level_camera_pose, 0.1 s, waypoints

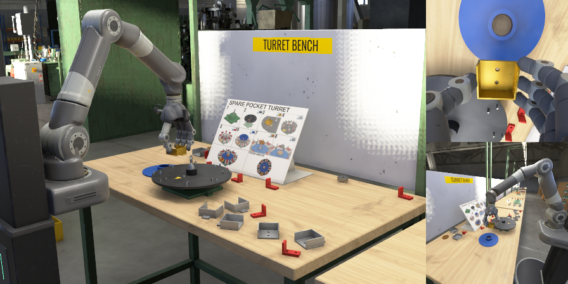R -159 472 1939, 0 100 1, 60 -1 80, 54, tips 0 -39 175, 30 38 178, 0 38 178, -30 38 178. Base. Camera 1450, -1 23 97, 100 3 0
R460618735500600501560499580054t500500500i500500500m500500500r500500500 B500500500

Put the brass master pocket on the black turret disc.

R459616722500600500534500594039t500531490i500482496m500484496r500482496
